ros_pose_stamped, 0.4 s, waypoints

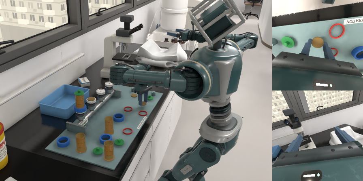R 492 -427 1195, 100 1 -1, 1 -100 1, 110. L 382 81 898, -1 -2 -100, 8 100 -2, 39. Base. Camera -373 1225 1662, 51 -73 -45, -81 -59 3
right_pose: {position: {x: 0.4923, y: -0.4275, z: 1.1950}, orientation: {x: 0.710, y: 0.005, z: 0.704, w: 0.000}}
right_gripper: {position: 0.1100}
left_pose: {position: {x: 0.3819, y: 0.0808, z: 0.8976}, orientation: {x: -0.038, y: -0.999, z: 0.009, w: 0.005}}
left_gripper: {position: 0.0393}
base: {forward: 0.0000, left: 0.0000, turn_left: 0.000}

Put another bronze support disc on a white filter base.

right_pose: {position: {x: 0.4923, y: -0.4274, z: 1.1950}, orientation: {x: 0.710, y: 0.005, z: 0.704, w: 0.000}}
left_pose: {position: {x: 0.5059, y: 0.1081, z: 0.9951}, orientation: {x: 0.103, y: -0.995, z: 0.008, w: 0.004}}
left_gripper: {position: 0.0297}
